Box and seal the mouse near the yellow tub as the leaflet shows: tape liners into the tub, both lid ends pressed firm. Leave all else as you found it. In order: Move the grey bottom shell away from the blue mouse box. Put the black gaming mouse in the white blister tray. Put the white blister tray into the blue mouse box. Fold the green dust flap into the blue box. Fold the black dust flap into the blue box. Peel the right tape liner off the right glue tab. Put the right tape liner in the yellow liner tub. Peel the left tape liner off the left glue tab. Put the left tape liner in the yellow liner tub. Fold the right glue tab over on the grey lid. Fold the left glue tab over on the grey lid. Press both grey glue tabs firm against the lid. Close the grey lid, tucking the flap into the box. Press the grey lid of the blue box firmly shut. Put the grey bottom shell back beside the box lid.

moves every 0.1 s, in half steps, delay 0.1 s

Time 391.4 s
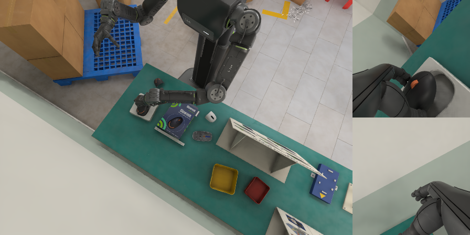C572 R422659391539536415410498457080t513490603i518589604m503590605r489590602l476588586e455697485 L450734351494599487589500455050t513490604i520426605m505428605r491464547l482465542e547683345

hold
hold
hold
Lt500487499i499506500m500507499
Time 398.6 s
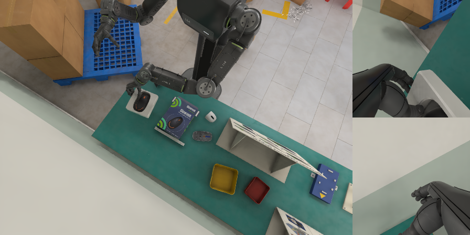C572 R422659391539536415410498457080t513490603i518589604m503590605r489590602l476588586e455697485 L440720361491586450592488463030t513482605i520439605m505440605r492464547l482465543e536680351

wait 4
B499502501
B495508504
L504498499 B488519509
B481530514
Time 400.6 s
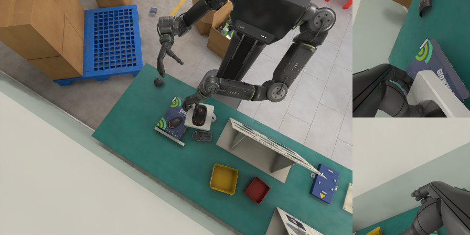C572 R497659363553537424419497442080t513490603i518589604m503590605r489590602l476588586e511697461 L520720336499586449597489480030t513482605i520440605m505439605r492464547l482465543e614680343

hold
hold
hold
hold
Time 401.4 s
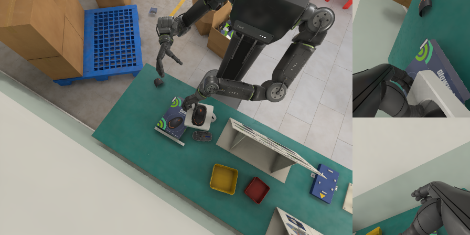C572 R496659363553536424418498442080t513490603i518589604m503590605r489590602l476588586e511697461 L519720337500586449597488480030t512482605i520440605m505439605r492464547l482465543e615680343

hold
R504502505501500502500 L505498506
R501526521505496515500 L507498532500506500500
R498556543511490528500 L510500562500514500500
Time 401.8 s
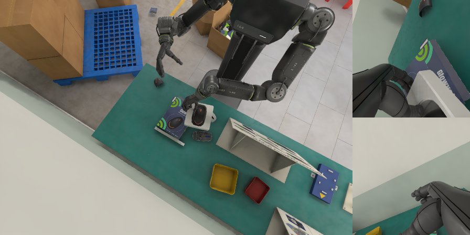C572 R496660364553538424419497442080t513490603i518589604m503590605r489590602l476588586e512697462 L519720338500586449597488479030t512482605i520440605m505439605r492464547l482465543e615681343

R497576559516488539500 L513500587500518500500
R498584565518486542500 L513500598500520500500
R498586565518486542500 L514500600500520500500
R497588563518486542500 L515500597500520500500
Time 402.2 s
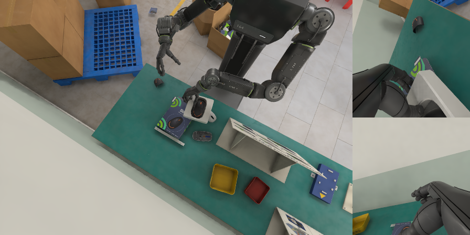C572 R494675374547556432426484435080t513490603i518589604m503590605r489590602l476588586e516696477 L520720353494586449594488469030t512482605i520440605m505439605r492464547l482465543e616684345

R497588563519486544500 L515502597500520500500
R499588563519486544500 L514500595500520500500
R500588564519486544500 L513500598500520500500
R500588564519486544500 L514504595500520500500
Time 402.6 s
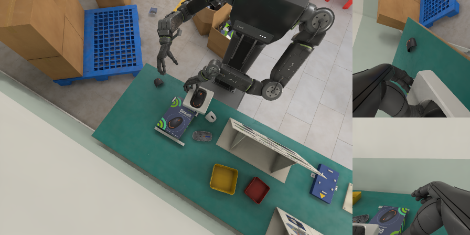C572 R493688384538571441435475428080t513490603i518589604m503590605r489590602l476588586e520695487 L522720367488586450591488459030t512482605i520440605m505439605r492464547l482465543e615686348

R500590564518486542500 L513512587499518498500
R500590564518486542500 L511522579502516499500
R500590564518486542500e544484550 L508536558502512499500
R500590564519486544500e544482546 L507548537500508500500e501514515
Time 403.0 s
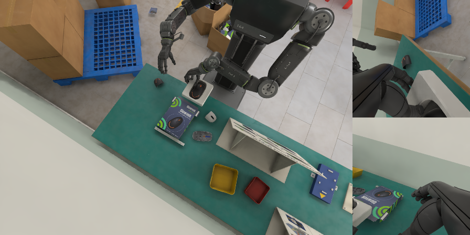C572 R492704395523584451448468421080t513490603i518589604m503590605r489590602l476588586e528692497 L524723381484586451586488450030t512482605i520440605m505439605r492464547l482465543e614689352

R500590564519486544500e541480545 L503554516
R500590564519486544500e538476542 L502556504500502500500
R500592564519486544500e534476539 L499556498
R501586562517486541500e529476533 L499554498
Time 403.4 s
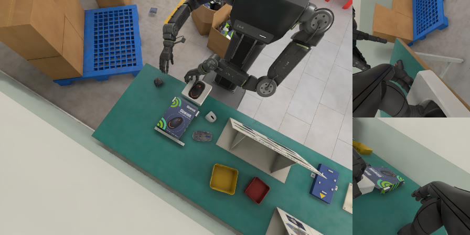C572 R491722407501593462466465413080t513490603i518589604m503590605r489590602l476588586e536687507 L523733384483586452585488448030t512482605i520440605m505439605r492464547l482465543e614692355

R502562546514490529500 L502538499
hold
R502508508
R503500501501500502500 L503500501
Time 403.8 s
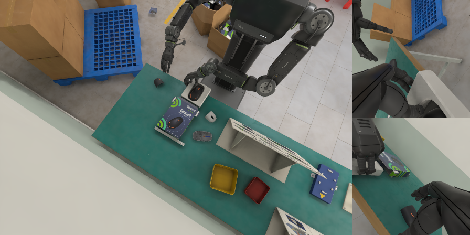C572 R491730413491594467474466410080t513490603i518589604m503590605r489590602l476588586e539685510 L523738384482586452585488448030t512482605i520440605m505439605r492464547l482465543e615693356

hold
hold
L493500490496500502500
L483502477494500505500
L473502466
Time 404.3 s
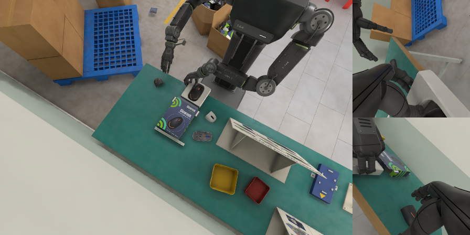C572 R491730413490594467474466410080t513490603i518589604m503590605r489590602l476588586e539685510 L523739384482586452585488448030t512482605i520440605m505439605r492464547l482465543e615693356

L470500461
L471498458
L471496458
L471496458
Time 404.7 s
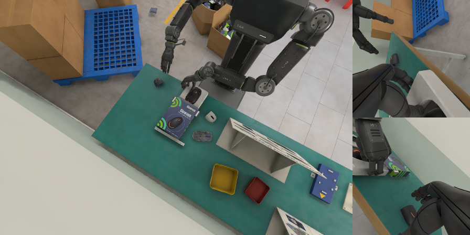C572 R490730413490594467474466410080t513490603i518589604m503590605r489590602l476588586e539685510 L518739378481584450585488448030t512482605i520440605m505439605r492464547l482465543e613691356

L471496458
L473500457
L474502459
L477504467500500500500
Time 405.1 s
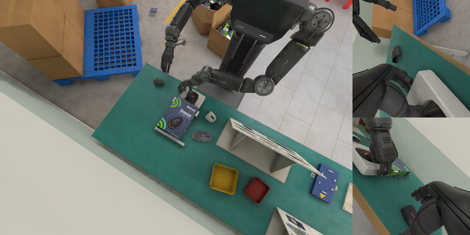C572 R491730413490594467474466410080t513490603i518589604m503590605r489590602l476588586e539685510 L513739371481584450585488448030t512482605i520440605m505439605r492464547l482465543e610688355

L483506475
L492506484502500499500
hold
hold
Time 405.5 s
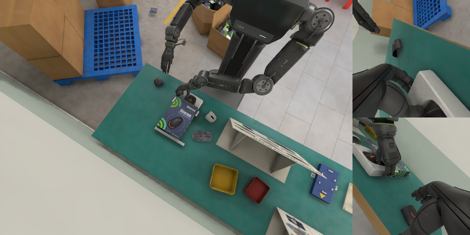C572 R491730413490594467474466410080t513490603i518589604m503590605r489590602l476588586e539685510 L509740366481585450585488448030t512482604i520440605m505439605r492464547l482465543e607687355

L503498501
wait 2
Rt504502501i500502499
Rt528520501i501511495m500507499r500503499
Rt548546491i503519490m500517496r499510496l498503498
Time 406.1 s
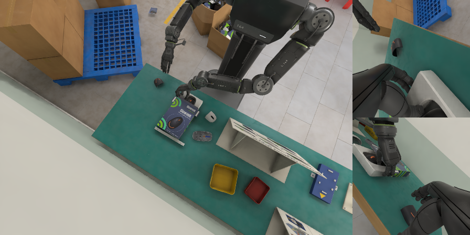C572 R491730413490594467474466410080t516491604i518589604m503590605r489590602l476588586e539685510 L509741365481585451585489448030t512482604i520440606m505439605r492464547l482465543e607686355

Rt544567474i504527480m500532486r497520490l495506496
Rt512573461m500529483r497522487l492511491
Rt486554468m500515490l492512488 Lt502480494
Rt481529483m500507493r499508493l495508492
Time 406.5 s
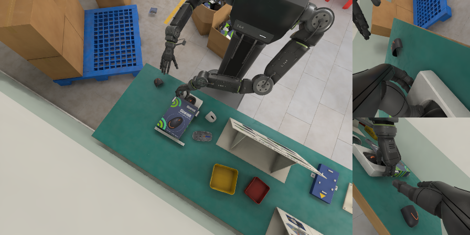C572 R491730413490594467474466410039t564568574i521615588m503624591r487613591l470596580e539685510 L509741365481585451585489448030t512482604i520440606m505439605r492464547l482465543e607686355

Rt492509494i501504496m501504496r499507493
Rt495504498r499506494l499503497
Rt496502499i501503497l500502498 Lt501489498i499506499m500505498
Rt496502500i500502497l500502498 Lt499500500i500501500m500501500
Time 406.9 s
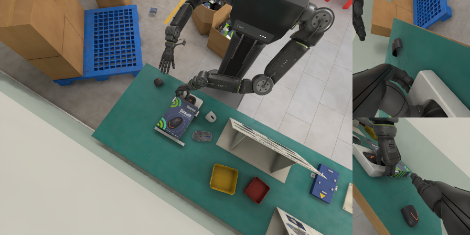C572 R491730413490594467474466410025t549586563i522619584m504629586r486621582l467602574e539685510 L509741365481585451585489448030t513482604i520440606m505439605r492464547l482465543e607686355

Rt498501500i500502497l500502498 Lt500501500i500499500m500499500
Rl499502498 Lt500501500i500498500m500498500
Rl499502498 Lt500501500i500498500m500498500
Lt500502500i500497500m500497500
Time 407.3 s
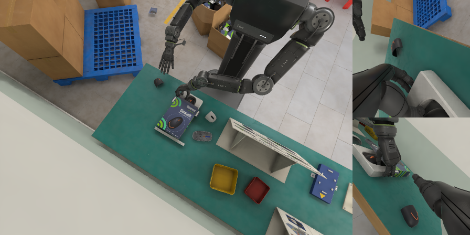C572 R491730413490594467474466410024t547587563i522619584m504629586r485622582l466604571e539685510 L509741365481585451585489448035t513485605i520437606m505437605r492464547l482465543e607686355

Lt500503500i500497500m500497500
Rl500499501 Lr500500501l500500501
Lt500501500l500502502
Lr500501505l501503503
Lr500501503l500501503
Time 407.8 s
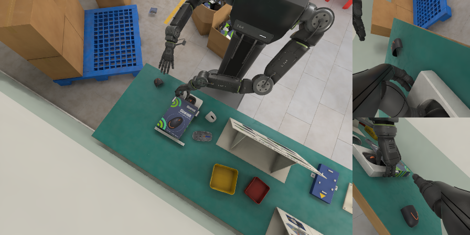C572 R491730413490594467474466410024t547587563i522619584m504629586r485622582l466604571e539685510 L509741365481585451585488448040t513487605i520434606m505434605r492464548l482465544e607686355

Ll500500503
R523506502 L504486503r500500502l500500502
R565522507 L508466507e499486483
R604536508 L509444509l500500501e496468469
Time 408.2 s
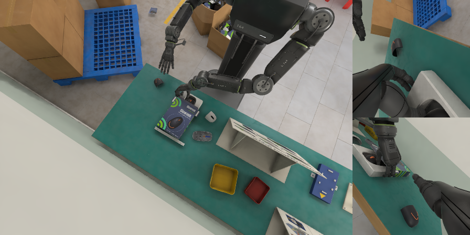C572 R491730413490594467474466410024t547587563i522619584m504629586r485622582l466603571e540685510 L509740365481585451585488448041t513487605i520434606m505434605r492465552l482467547e607686355

R624544509 L507428505r500500502l500500501e492458464
R624544500 L500426487504496500500l501500501
R616542487 L496436460513490498500l501500501
R602538471 L493454435522480496500r500501501l500500501
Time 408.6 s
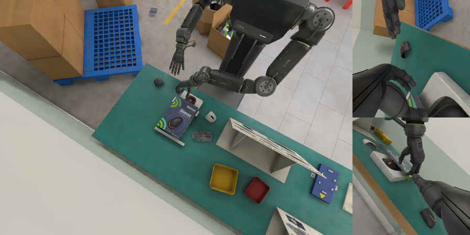C572 R511738414490594467474466410024t547587563i522619584m504629586r485622582l466603571e560688511 L510729365481585451585489449041t513487605i520434606m505434605r492466554l482467549e606680348

R587532459 L495474416530474497500l500500501
R574528451e558530459 L497486410534470497500
R568524448e539528461 L500494407537468498500
R564524445e526526466 L500496407537468498500
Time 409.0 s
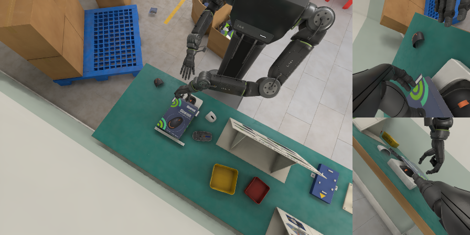C572 R524743408490594467474466410024t547587563i522619584m504629586r485622582l466603571e570692506 L509725354489592462591494458041t513487605i520434606m505434605r492466555l482467550e607677346

R562522444e521524465 L499498405536468496500
R562524444e520524464 L501508418531472496500
R563524446e530524457 L502526439523478498500
R554520454e533518462 L501532466
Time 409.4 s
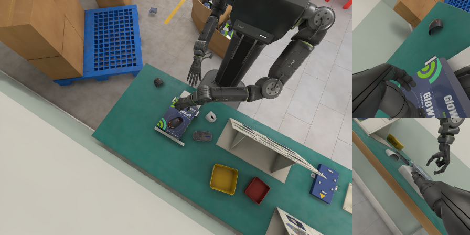C572 R535747399490594467474466410024t547587563i522619584m504629586r485622582l466603571e574696500 L509725339496598481597499475041t513487605i520434606m505434605r492466555l482467550e606675344

R534510473e523512474 L502522486504494500500
Re510504489
L502502499
hold
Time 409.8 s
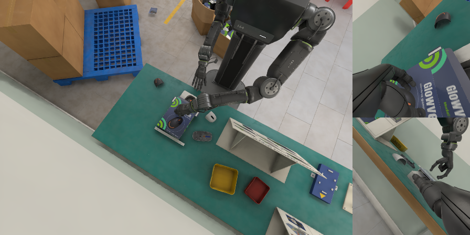C572 R541750393490594467474466410024t547587563i522619584m504629586r485622582l466603571e579698495 L509729335497599487598500480041t513487605i520434606m505434605r492466555l482467550e605675346

hold
R492512488 L503506501
R483522477 L503512501
R470524461 L501520502
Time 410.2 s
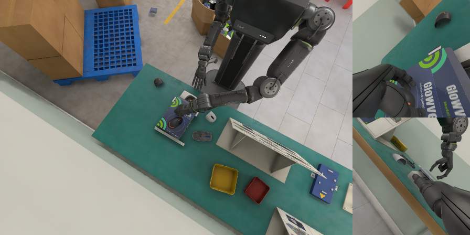C572 R541751392490594467474466410024t547587563i522619584m504629586r485622582l466603571e577700493 L509730335497599486598500481041t513487605i520434606m505434605r492466555l482467550e605675346

R463518451e453536458 L500520500e495500504
R460510444e439536456 L500514500e496498502
R458504440e426534458 Le499496498
R455500437e421530456 L503504501500498500500
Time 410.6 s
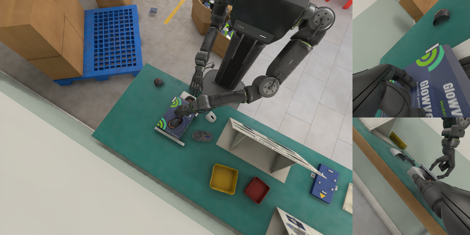C572 R536754385491594467474466410024t547587563i522619584m504629586r485622582l466603571e571704488 L509732335497599486598500481040t513487605i520435606m505434605r492466555l482467550e604675347

R454498436e416524454
R452498437e419520452 L503504501
R453498438 Li500499500
R455496437
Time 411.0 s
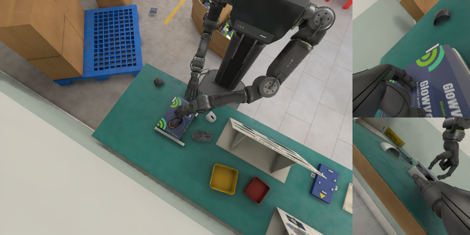C572 R528754374490594468474466410024t547587563i522619584m504629586r485622582l466603571e558709480 L509733335497599487598501481040t513487605i520435605m505434605r492466555l482467550e604675346

R456496441
R464496448 Li500499500
R471498458
R477498467m499500500
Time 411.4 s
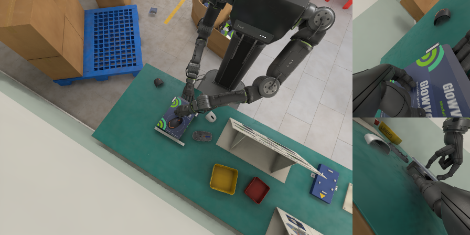C572 R520754364491594468474466410024t547587563i522619584m504629586r485622582l466603571e550711471 L509733335497599487598501481040t513487605i520435605m505434605r492466555l482467550e604675346

R481498474
R488498484 Li500499500
hold
hold
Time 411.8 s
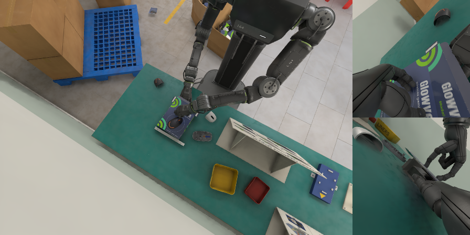C572 R516754359490594467474466410024t547587563i522619584m503629586r485622582l466603571e546711466 L509733335497599487598501481040t513487605i520435605m505434605r492466555l482467550e604675346

hold
hold
Li500499501
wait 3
R521498525 Li500498500
R537496549
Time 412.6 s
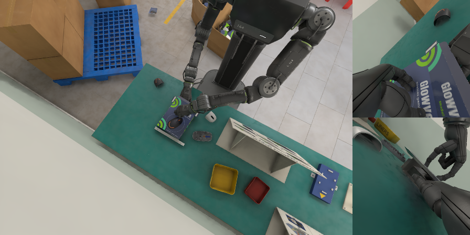C572 R516754359490594467474466410024t547587563i522619584m503629586r485622582l466603571e546711466 L509733335497599487598501481040t513487605i520435606m505434605r492466555l482467550e604675346

R539496572
R525496579500502500500
R484498578
R447500574500504500500
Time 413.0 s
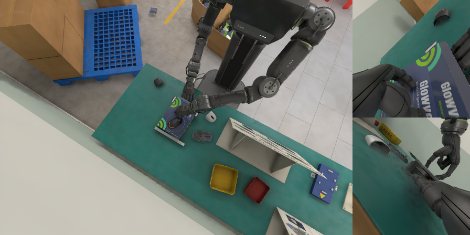C572 R521753369490594467474466410024t547587563i522619584m503629586r485622582l466603571e551710475 L509733335497599487598501481041t513487605i520434605m505434605r492466555l482467550e604675346

R418500570500504500500
R411500560500504500500
R424498527500504500500
R447498490500504500500
